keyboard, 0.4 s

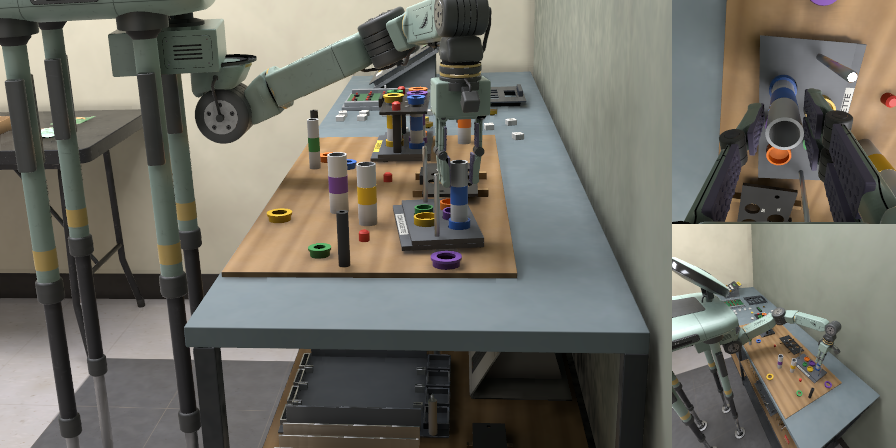R 177 383 1407, -1 100 0, -100 -1 -8, 34. Base. Camera 502, -1 31 95, 100 5 0

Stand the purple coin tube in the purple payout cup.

> a1 r32 z14
